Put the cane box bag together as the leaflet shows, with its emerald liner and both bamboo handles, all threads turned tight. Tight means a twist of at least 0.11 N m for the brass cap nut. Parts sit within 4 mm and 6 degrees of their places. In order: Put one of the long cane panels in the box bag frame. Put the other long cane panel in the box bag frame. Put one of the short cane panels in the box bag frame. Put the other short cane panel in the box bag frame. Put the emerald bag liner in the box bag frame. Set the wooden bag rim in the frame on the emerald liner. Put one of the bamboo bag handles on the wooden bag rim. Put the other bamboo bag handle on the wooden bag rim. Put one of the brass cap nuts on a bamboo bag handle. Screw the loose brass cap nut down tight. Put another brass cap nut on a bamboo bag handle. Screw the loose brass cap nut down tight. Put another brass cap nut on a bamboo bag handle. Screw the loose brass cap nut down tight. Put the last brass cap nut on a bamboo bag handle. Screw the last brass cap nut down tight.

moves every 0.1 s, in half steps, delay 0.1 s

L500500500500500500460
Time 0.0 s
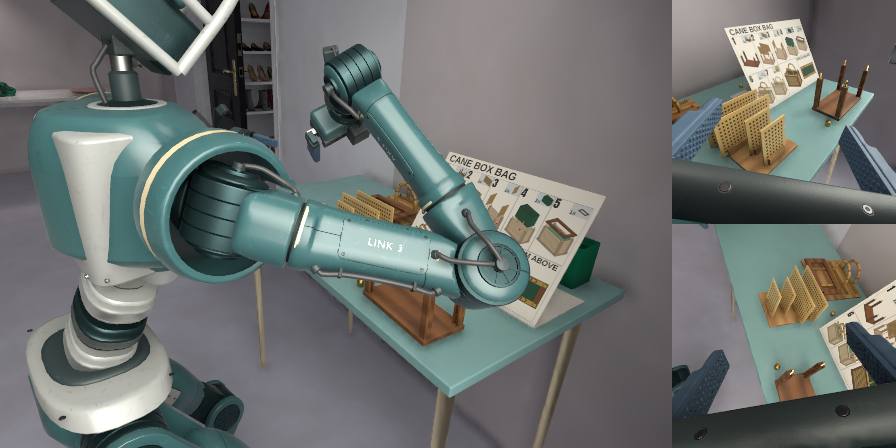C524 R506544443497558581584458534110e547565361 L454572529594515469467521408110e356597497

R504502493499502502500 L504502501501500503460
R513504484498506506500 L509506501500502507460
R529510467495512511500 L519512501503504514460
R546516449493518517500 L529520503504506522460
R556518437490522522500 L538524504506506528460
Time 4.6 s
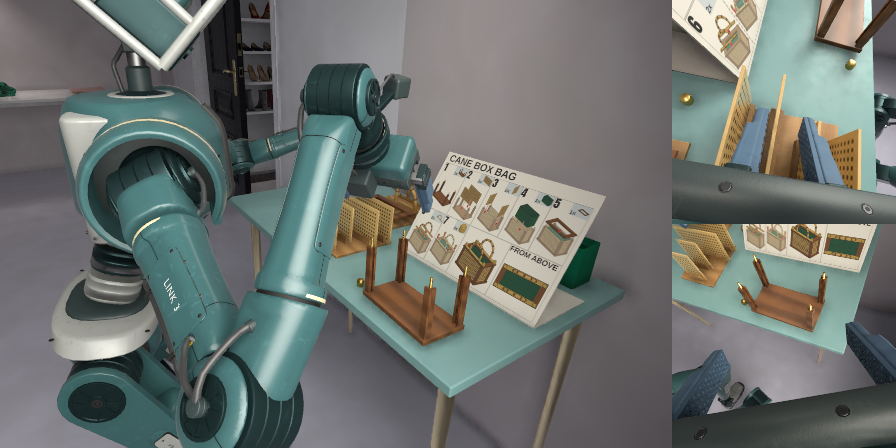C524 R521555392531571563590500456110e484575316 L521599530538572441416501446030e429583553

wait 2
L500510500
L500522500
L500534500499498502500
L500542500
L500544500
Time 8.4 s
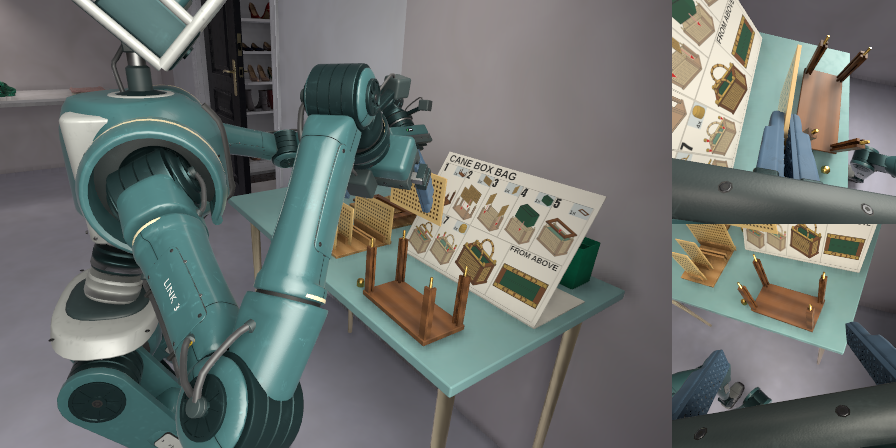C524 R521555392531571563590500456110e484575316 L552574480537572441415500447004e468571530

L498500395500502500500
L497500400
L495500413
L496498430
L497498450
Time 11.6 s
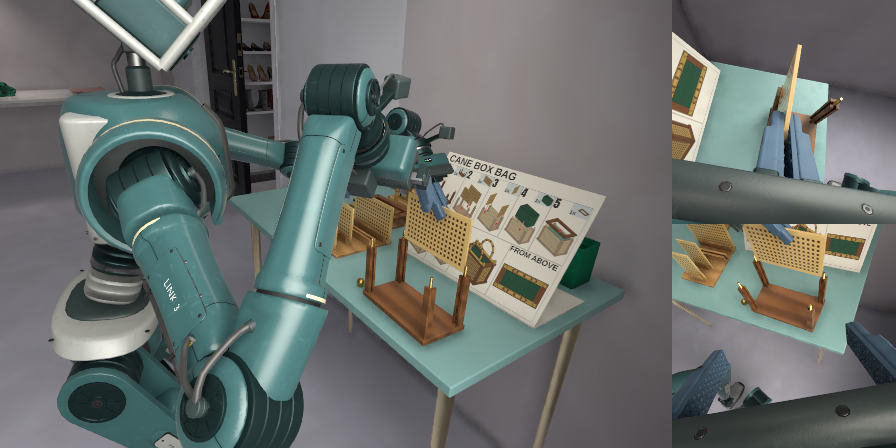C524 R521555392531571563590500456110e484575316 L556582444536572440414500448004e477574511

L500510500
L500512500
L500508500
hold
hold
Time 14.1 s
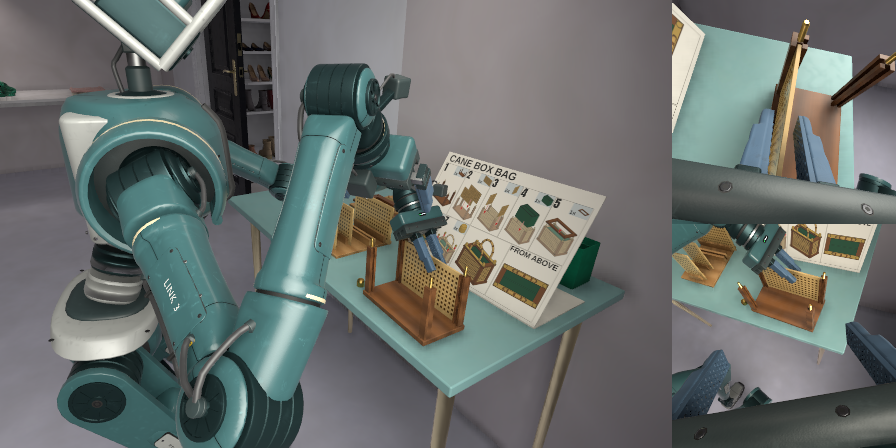C524 R521555392531571563590500456110e484575316 L556611444536572440414500449021e471588509

L500466500e506482509
L503438502499500497500e512470511
L508416506502500494500e515462510
L522410517506502480500e514460514
L538416530512504464510
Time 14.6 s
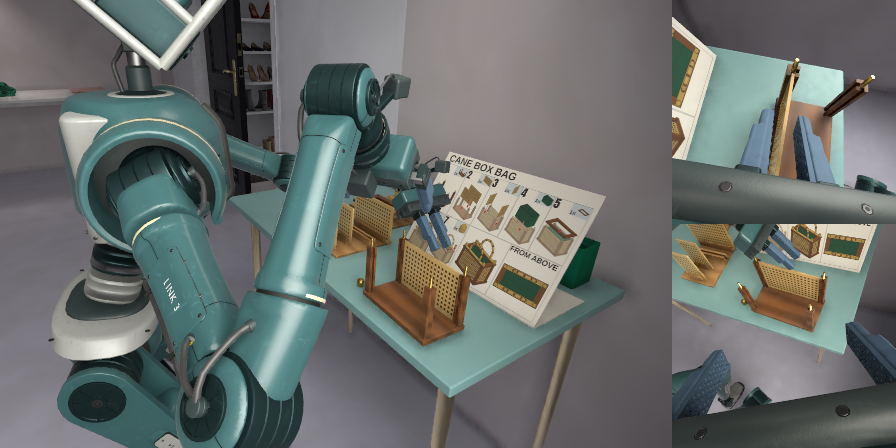C524 R521555392531571563590500456110e484575316 L557596445538571440414504449021e473582511

L556426546519506446500
L567432561528510429500
L568428574540512418500
L564420581549512412500
L553414579556512412500e481484547
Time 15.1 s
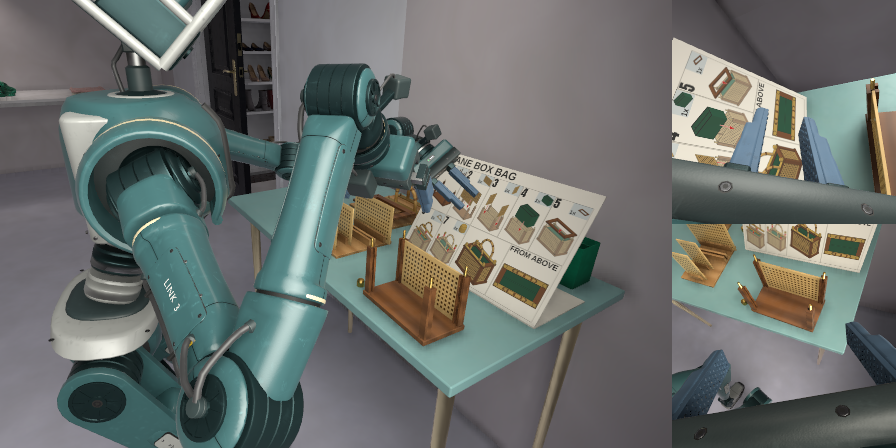C524 R521555392531571563590500456110e484575316 L573575460572550452432565466031e473576519

L540412577561510416500e480480549
L525408572566508419500e477482545
L513410564569506421500e475480546
L503414557574504424500
L493420550576502428500
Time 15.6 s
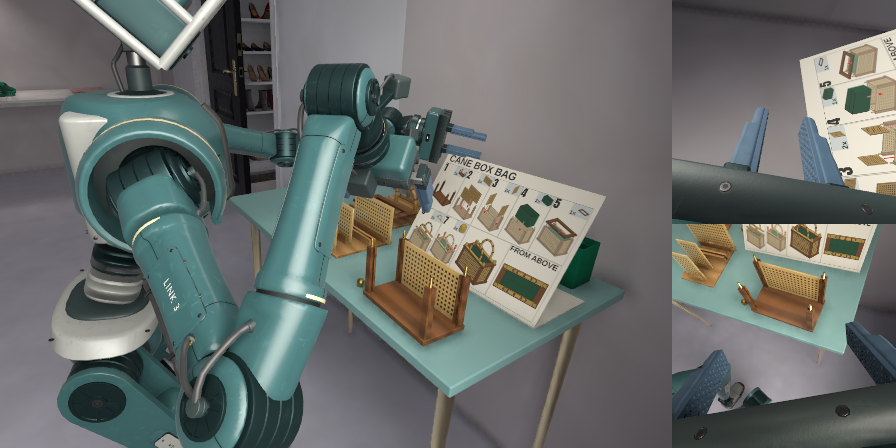C524 R521555392531571563590500456110e484575316 L581551480593509464499597524031e467571531

L484424542578502429500
L476432537579500432500
L470442528582498434500
L467452521583496437500
L463462516583496437500
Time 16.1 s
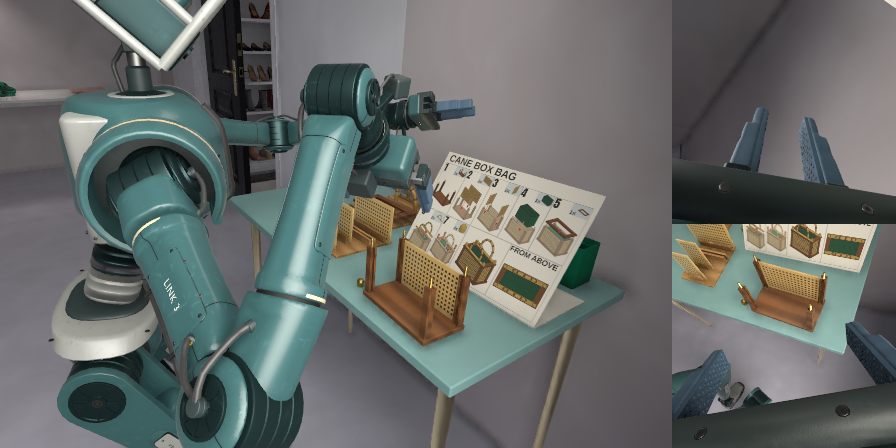C524 R521555392531571563590500456110e484575316 L575532490588478459547538580031e460564541

L460474514584496438500
L457486510586494439500
L458496508586496439500
L460508507585498441500
L460520510586498442500
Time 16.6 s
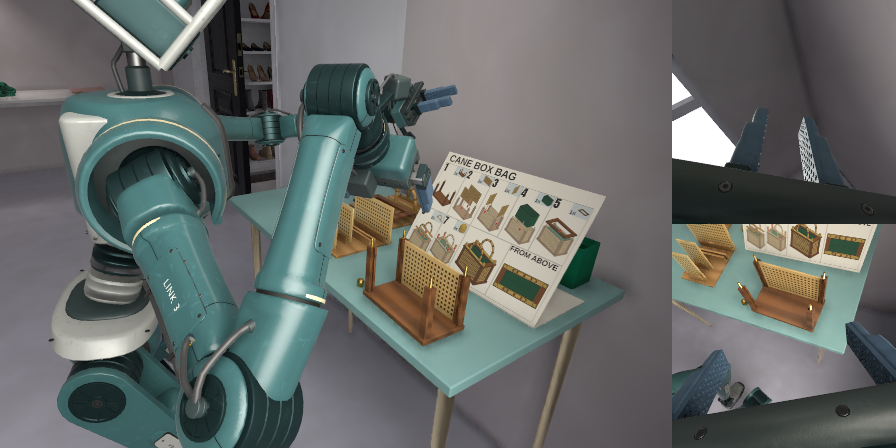C524 R521555392531571563590500456110e484575316 L564528493575470440537443574031e453562548

L459534511586500442500
L461544515588502443500
L462556521588506443500
L462564528589510446500
L463576538589512446500
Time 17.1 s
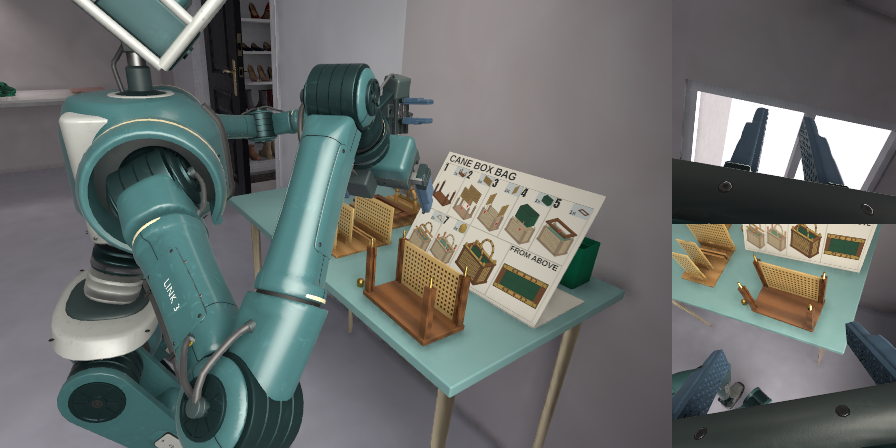C524 R521555392531571563590500456110e484575316 L553540497562491422491401503031e447560552

L463582545590518447500
L462590557590524452500
L461594570590528454500
L457604582588532458500
L457610589585536465500
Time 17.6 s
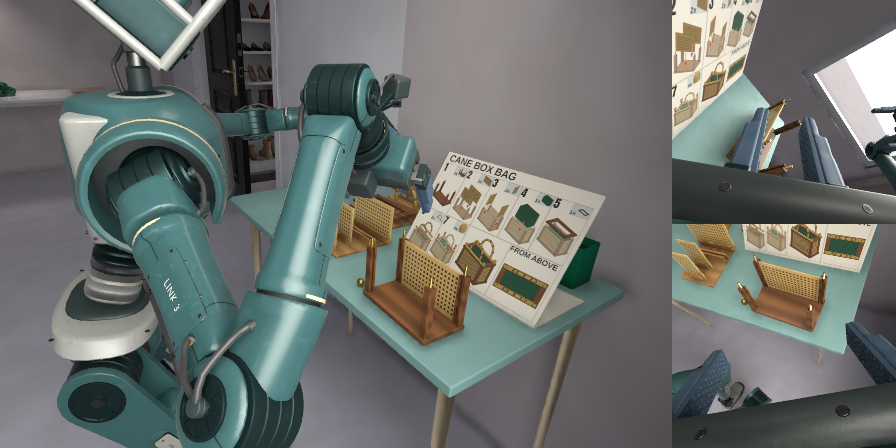C524 R521555392531571563590500456110e484575316 L542564512551534421443444439031e441559556

L459616588575538473500
L463612581564536480500
L470600567547528488500
L478580551533520493500
L486554529519512496500
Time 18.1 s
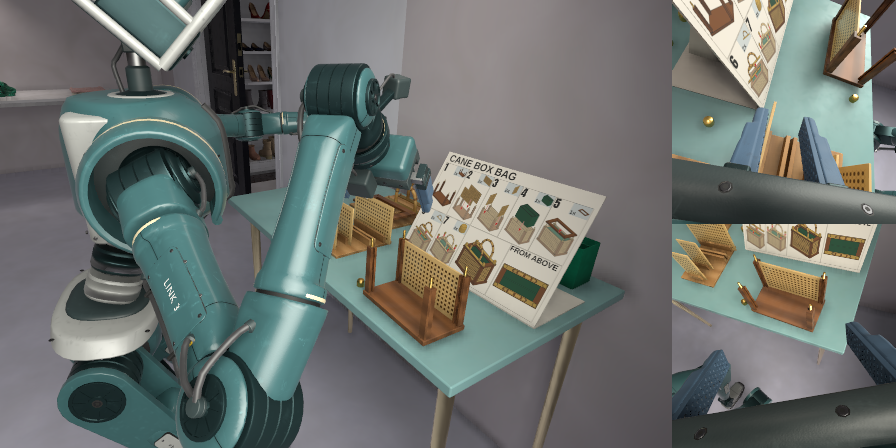C524 R521555392531571563590500456110e484575316 L533593534540567437418495443031e437561557

L494528513508506498500
L498512503
hold
hold
hold
L500510500
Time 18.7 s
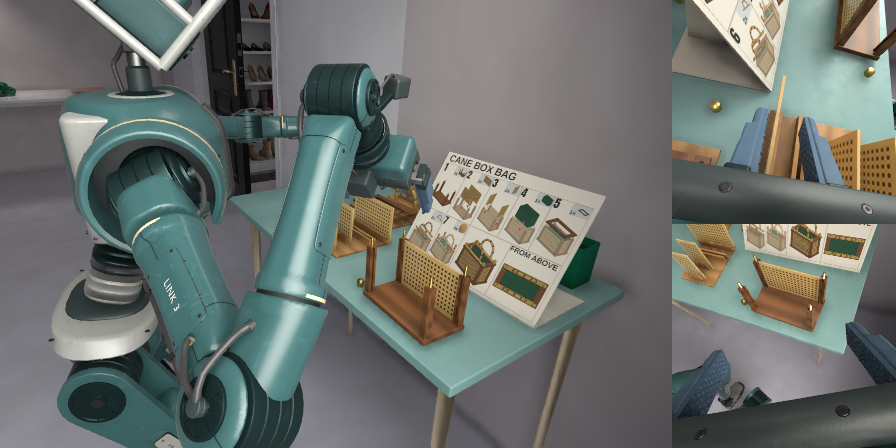C524 R521555392531571563590500456110e484575316 L532598536538570440416500446031e436562557

L501522498
L499534497
L499542497
L499544497
L501540498
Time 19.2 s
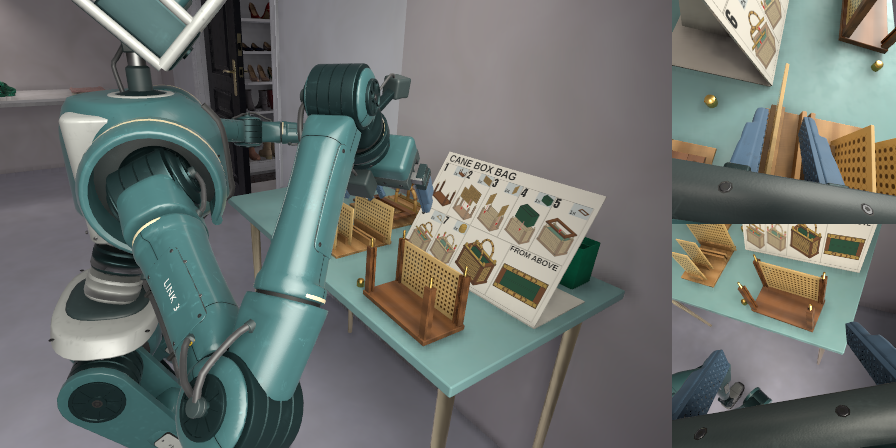C524 R521555392531571563590500456110e484575316 L532606536538570440416499446031e436565557

L500530500
L500520500
hold
L500502500
L500500500501500498470
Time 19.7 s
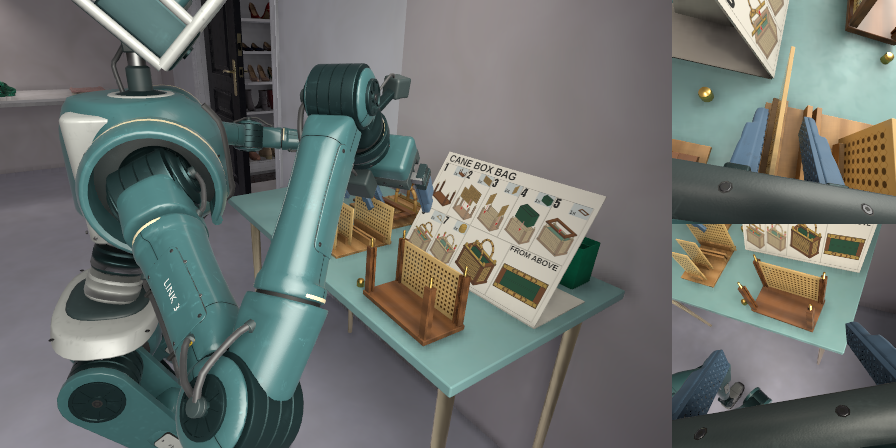C524 R521555392531571563590500456110e484575316 L532612536538570440416499446031e437568556

hold
hold
hold
hold
hold
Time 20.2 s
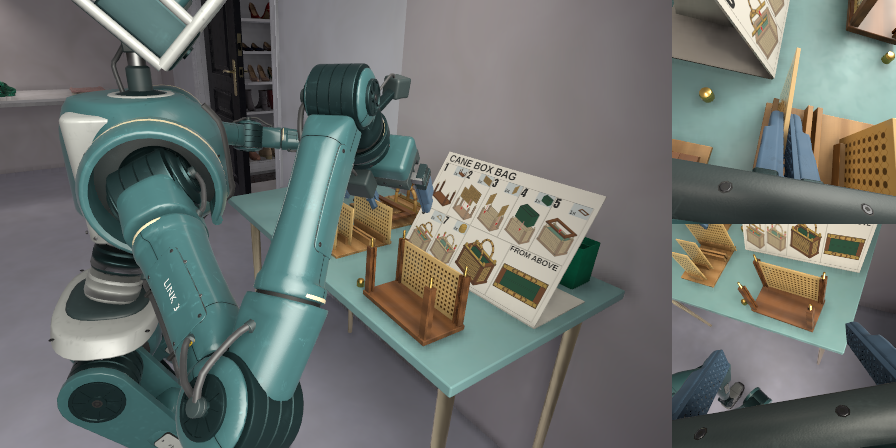C524 R521555392531571563590500456110e484575316 L532612536539570440416500446004e436568556

hold
hold
L500488500
L501472498
L505452489
L509440475e507472504
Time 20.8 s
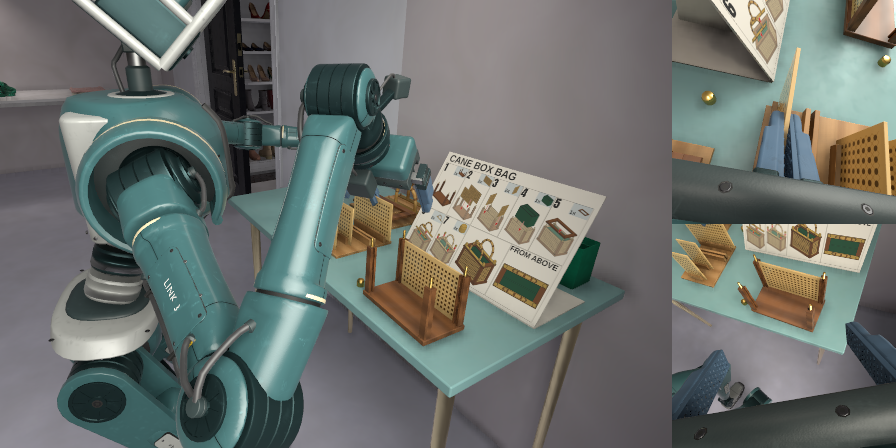C524 R521555392531571563590500456110e484575316 L532608535539570440416500446004e436567556

L519438453e519468501
L528442432e526478493
L535446418e535482487
L536448413
L534450412500502500500
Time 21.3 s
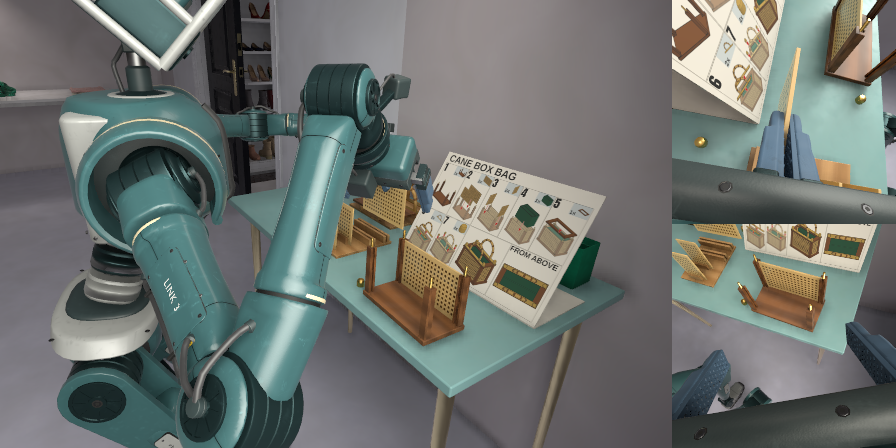C524 R521555392531571563590500456110e484575316 L539592519539570440416500446004e441560555

L536450413
L537450412
L534452412
L528454411
L522460409498502499500
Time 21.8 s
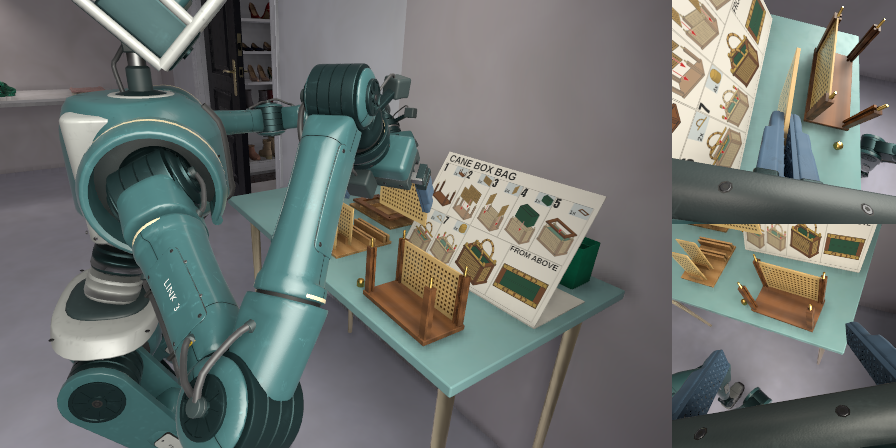C524 R521555392531571563590500456110e484575316 L548579495538570440415500447004e454555548

L511470407
L498480405
L484488401
L475494400e522484481
L472498397500502500500e524482475
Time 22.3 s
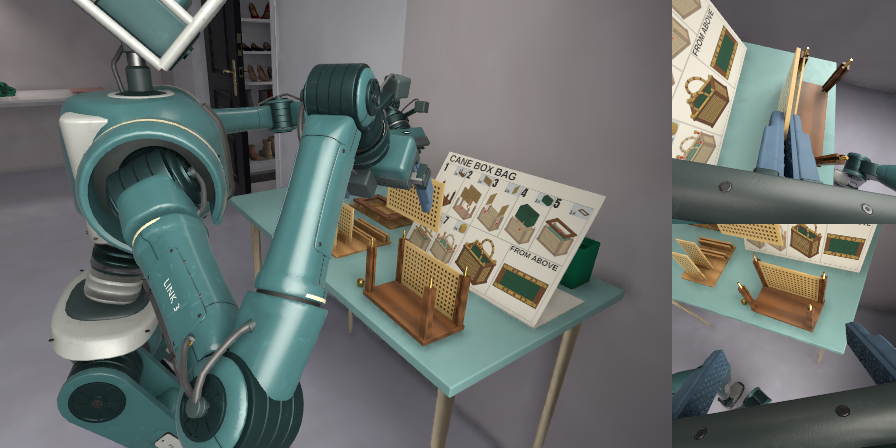C524 R521555392531571563590500456110e484575316 L548573469538570439415500447004e463551540

L472500397e523484472
L472500397
L472498402
L475498414498502499500
L482500430
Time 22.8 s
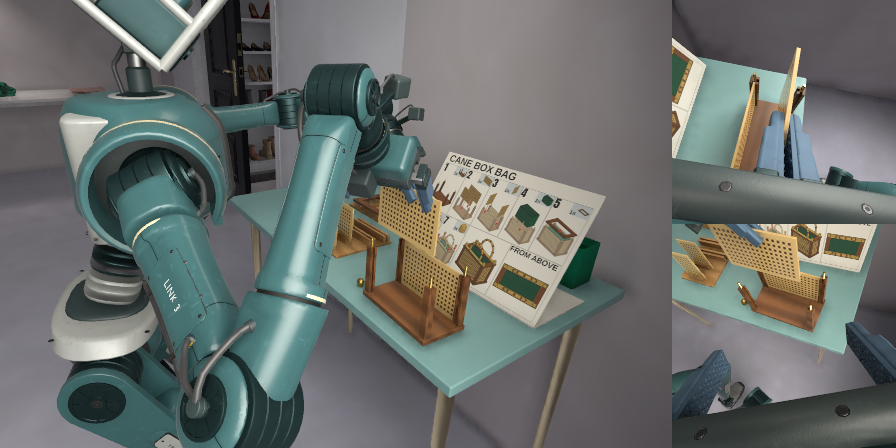C524 R521555392531571563590500456110e484575316 L540573442537570439414500448004e470546532

L486500452
L492498473
L496498488
hold
hold
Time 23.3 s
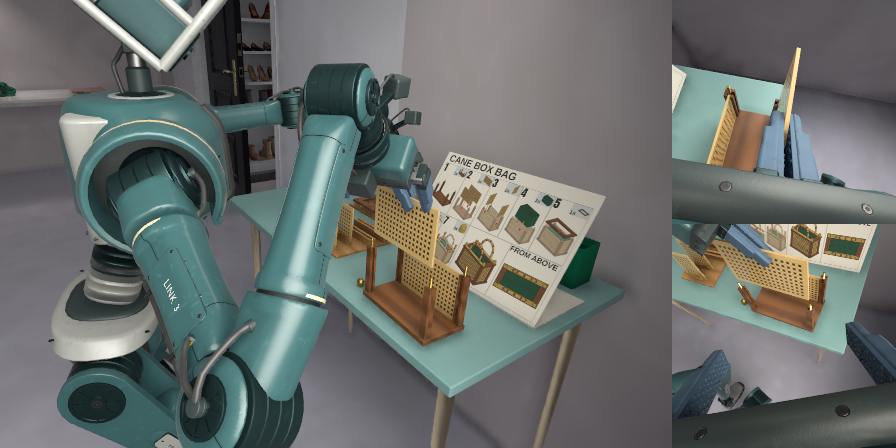C524 R521555392531571563590500456110e484575316 L537573432537570438414500449004e474544527

hold
L500506500
L498512499
L498514499502500501500
L499512502
hold
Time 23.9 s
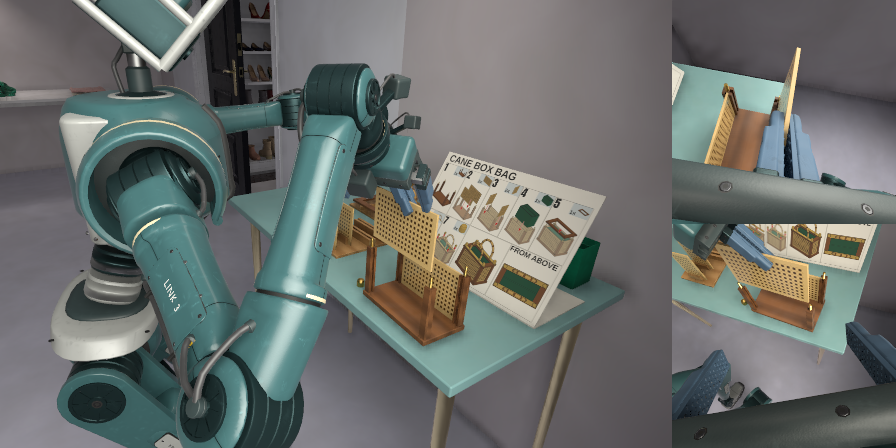C524 R521555392531571563590500456110e484575316 L537575432536570439414500449004e474545526

L500502500
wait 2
L500502500
L500504500
L498508499
L498510499501500498500
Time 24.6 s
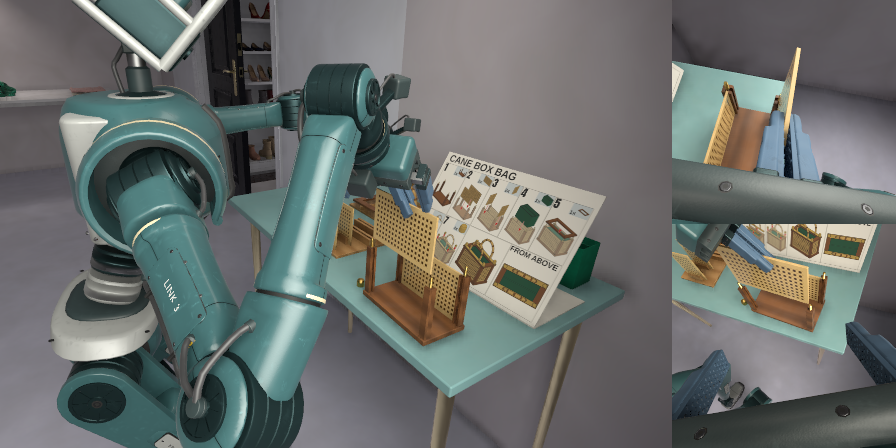C524 R521555392531571563590500456110e484575316 L537576432536570439414500449004e474546526

L500510500
L502510501
L502510501
L499510502
L499510502
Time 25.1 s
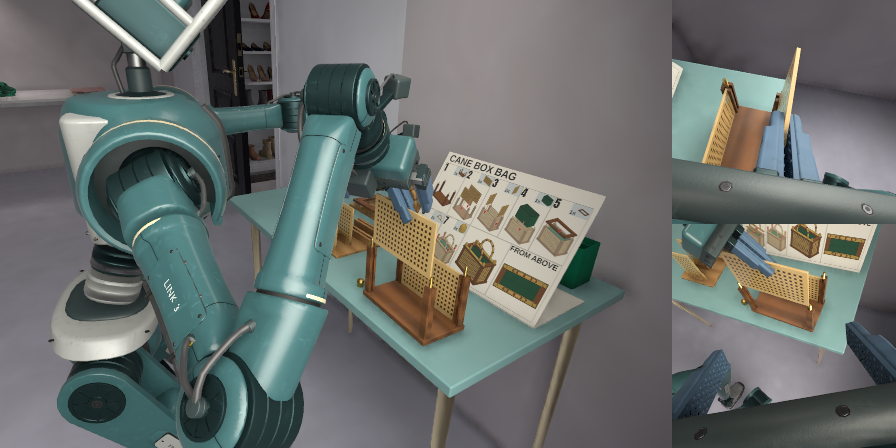C524 R521555392531571563590500456110e484575316 L537579432537570439414500449004e474547527

L500510500
L500510500
L498510499
L500510500
L500510500
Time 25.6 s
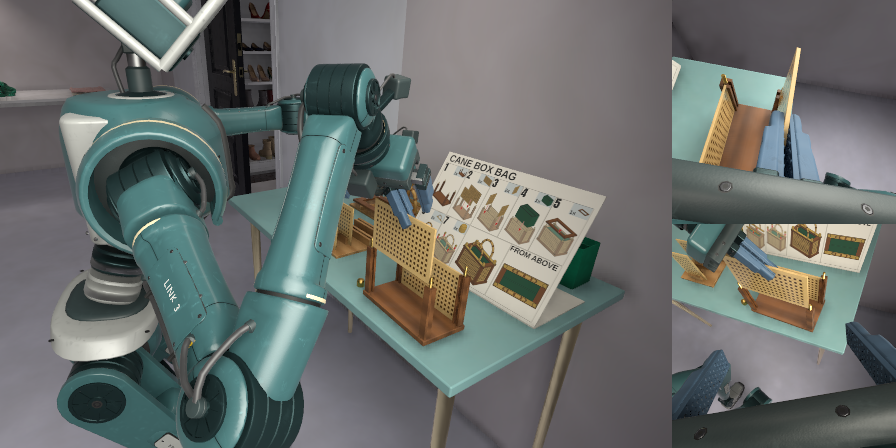C524 R521555392531571563590500456110e484575316 L537582432537570439414500449004e474548527

L500512500
L500512500
L500508500
hold
hold
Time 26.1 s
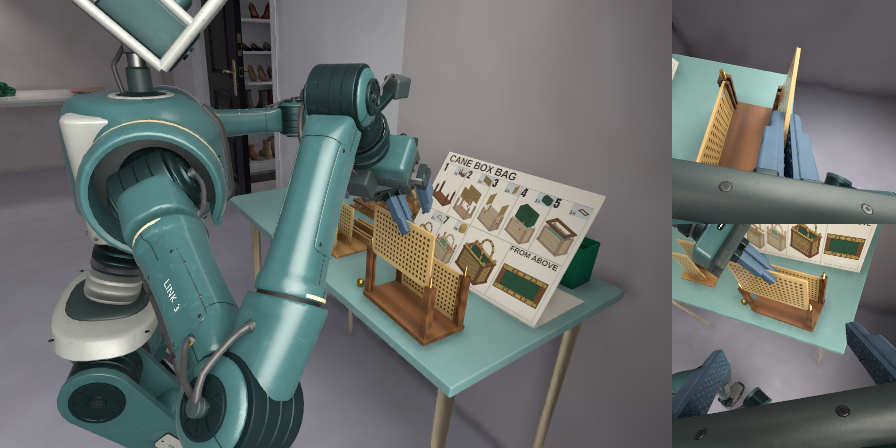C524 R521555392531571563590500456110e484575316 L537585432537570439414500449004e474550527

hold
L500508500
L500520500
L500538500
L500552500
L500558500
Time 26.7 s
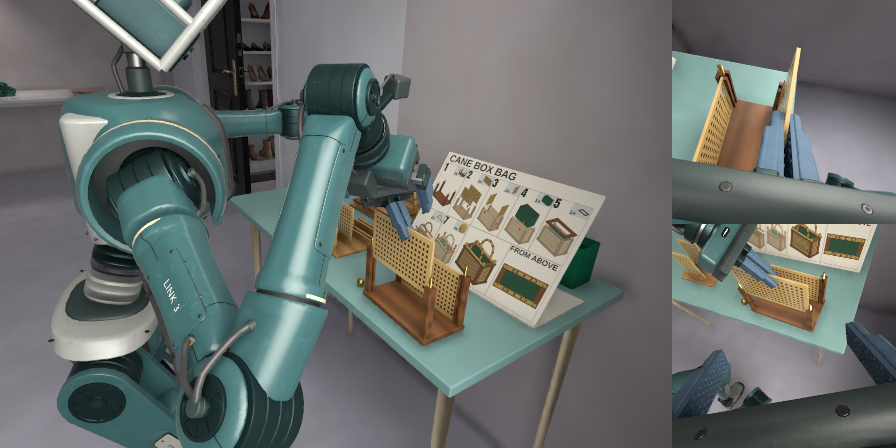C524 R521555392531571563590500456110e484575316 L537589432537570439414500449004e473552527

L500560500
L500558500
L499554502e501518496
L497544501e501514496
L500534500
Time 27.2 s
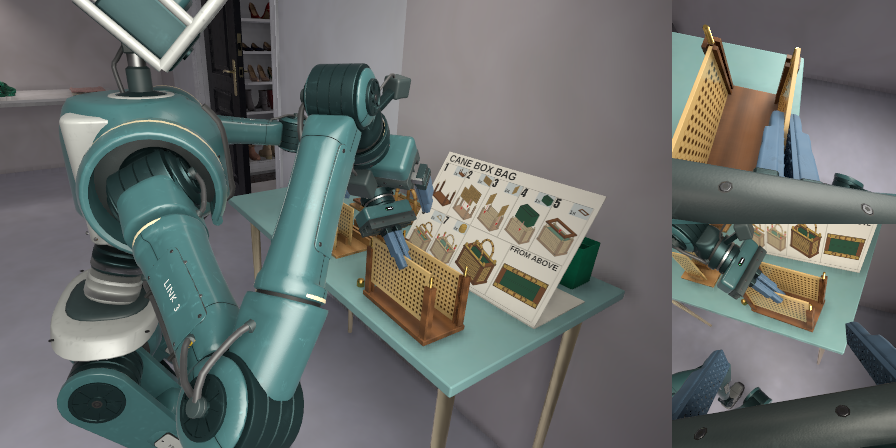C524 R521555392531571563590500456110e484575316 L537605432537570439414500449004e473560526

L500524500
L500514500
L500506500
L500502500500500500517
hold
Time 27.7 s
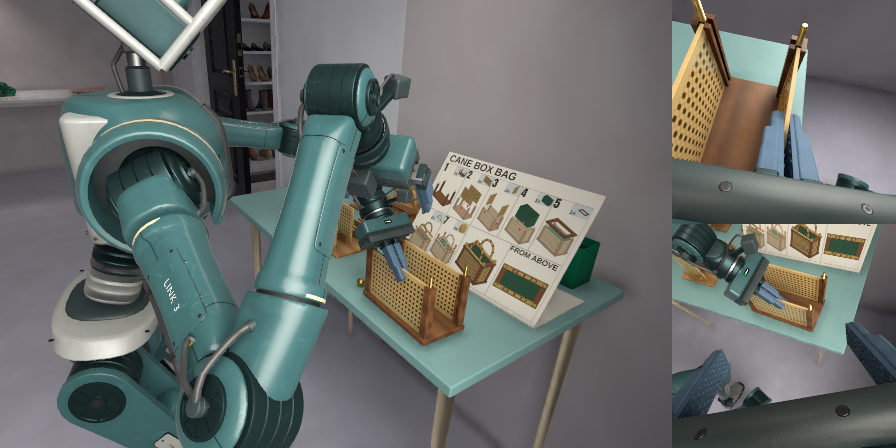C524 R521555392531571563590500456110e484575316 L537610432537570439414500449004e473563526

hold
hold
hold
hold
L500488500
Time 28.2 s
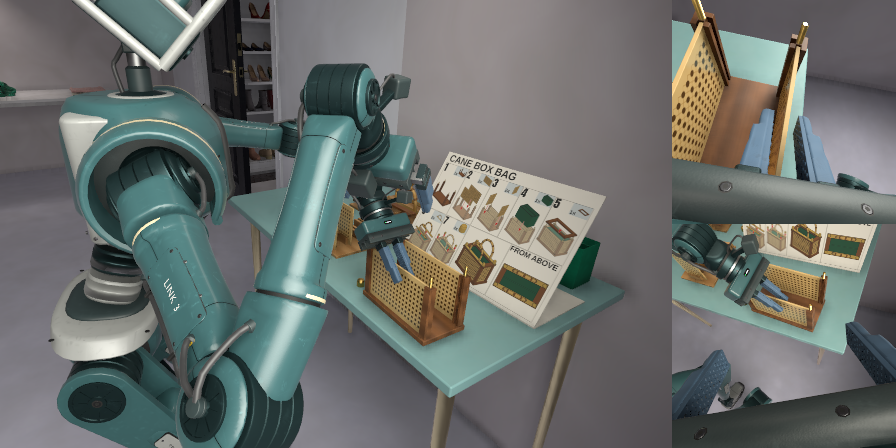C524 R521555392531571563590500456110e484575316 L537611432537570439414500449021e473563526

L499472502
L501446503
L499430504
L496428514502500501500
L492438531502498501510
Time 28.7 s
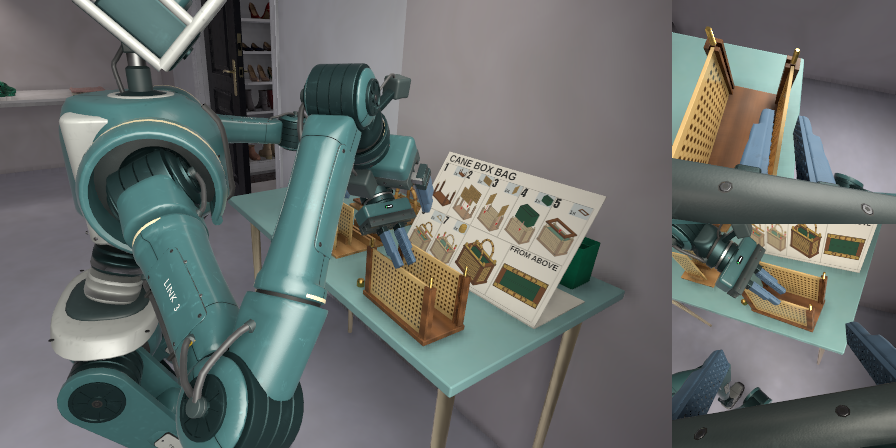C524 R521555392531571563590500456110e484575316 L537600433537570439414501449021e473558527

L485458555
L477478574
L474496590501500503500
L470508600
L467514603502500501500
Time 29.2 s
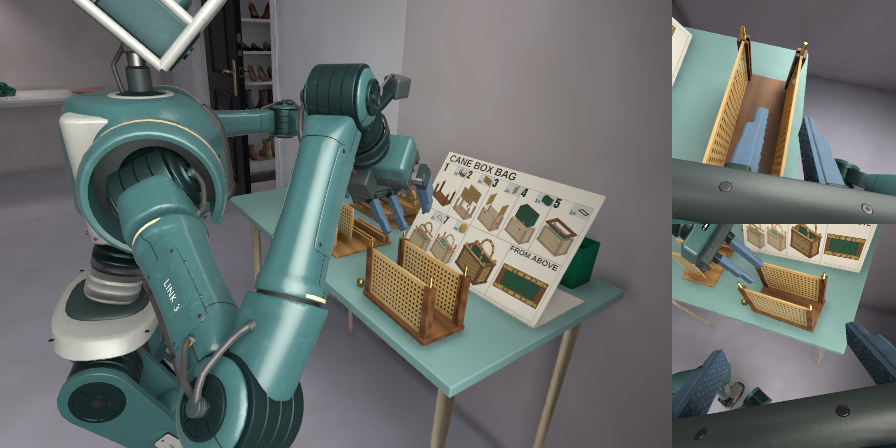C524 R521555392531571563590500456110e484575316 L532590449537571440415500448031e464553540

L469514604502498501500e429504556
L470512603e424500553
L469512602502500501500
L467512603503500502500
L467512603
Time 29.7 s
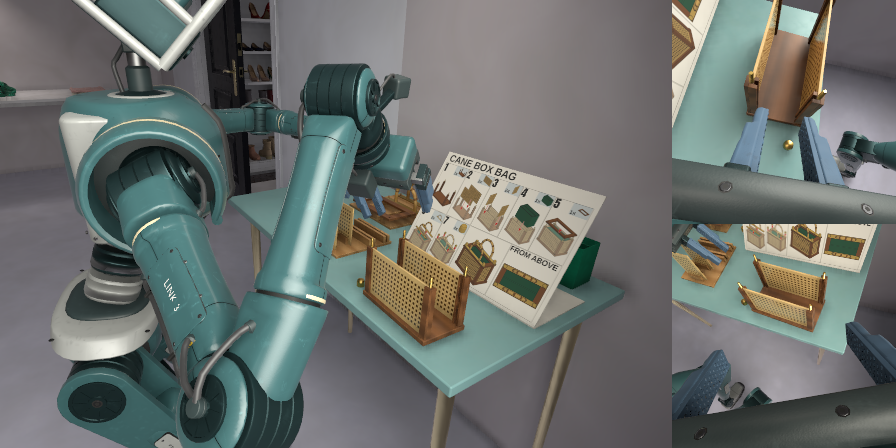C524 R521555392531571564590500456110e484575316 L524594477538572441415501447031e443555555

L470512603
L470512603502498501500
L470512603
L470512600
L473510588502500501500
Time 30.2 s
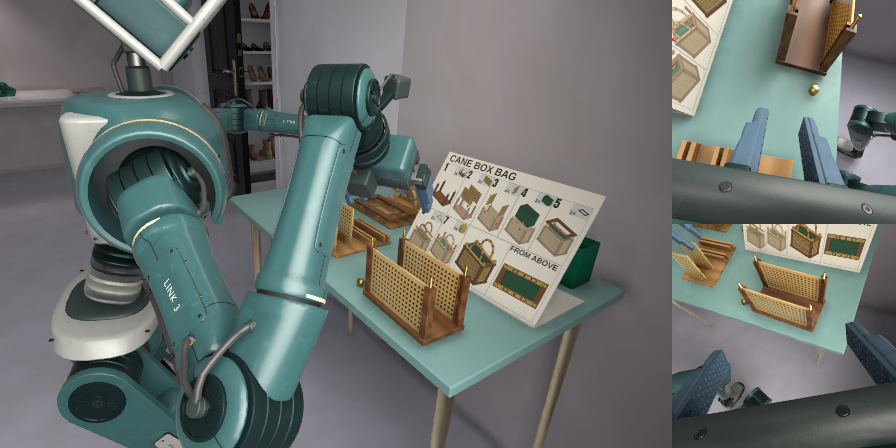C524 R521555392531571564590500456110e484575316 L515597505538573443416501446031e424556562

L479508572
L487506549
L491504528
L496502514
hold
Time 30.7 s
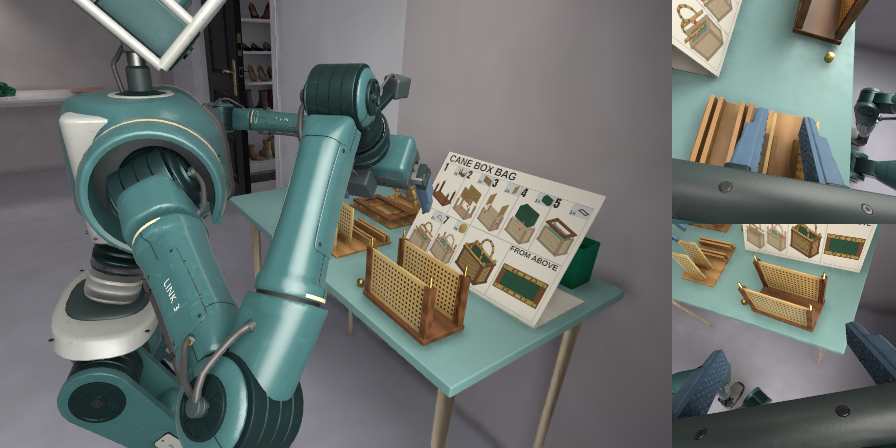C524 R521555392531571563590500456110e484575316 L510599522537574443416501446031e415556563

hold
hold
hold
L501510498
L501522498
L503536499e506504499
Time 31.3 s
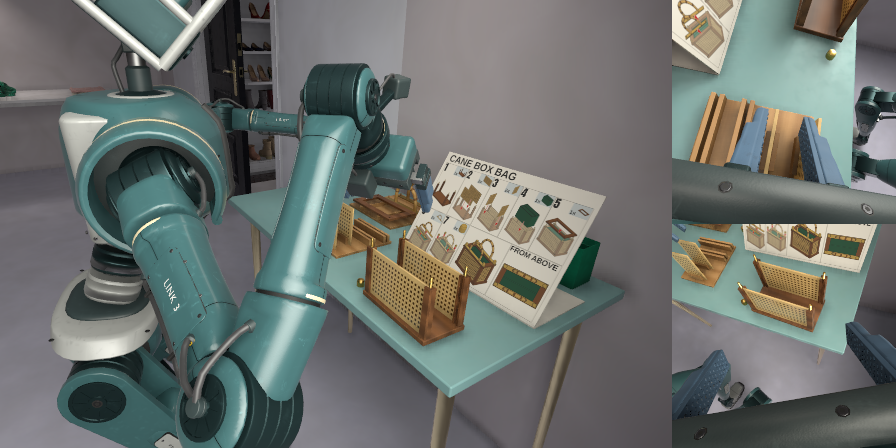C524 R521555392531571563590500456110e484575316 L510600523537574444416501446031e415557563

L502542501e506504499
L500542500
L498540499
L500530500
L500518500
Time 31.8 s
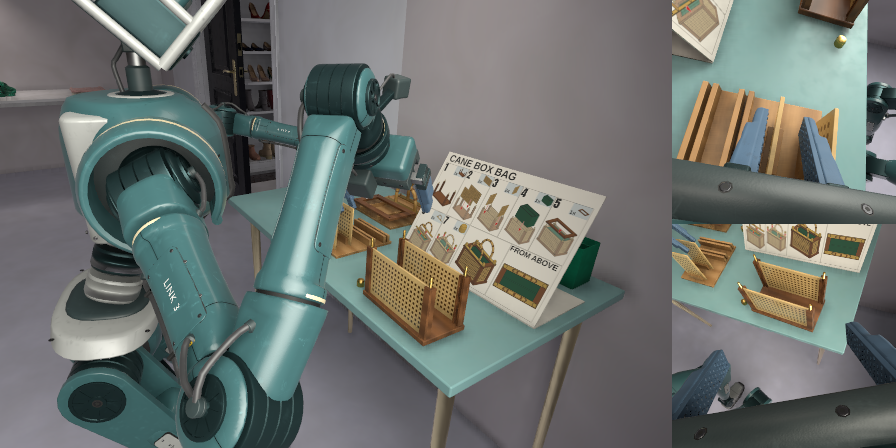C524 R521555392531571563590500456110e484575316 L510611522537574443416501446031e416559563

L500510500502500501500
hold
hold
hold
L500498500500500500470
hold
